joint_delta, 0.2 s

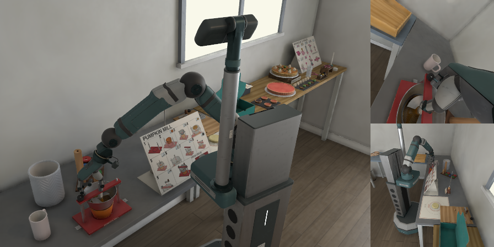R joints -76 33 92 22 0, 192 609 152, -2 -8 -100, 24 97 -9, 31, tips 15 14 124, 15 77 125, 7 44 74. Torso joints 569. Base. Camera -878 866 1039, 74 -47 -48, -52 -85 2

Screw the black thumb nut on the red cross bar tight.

R487499502502498499t500499500i501498500m500500500 B500500500
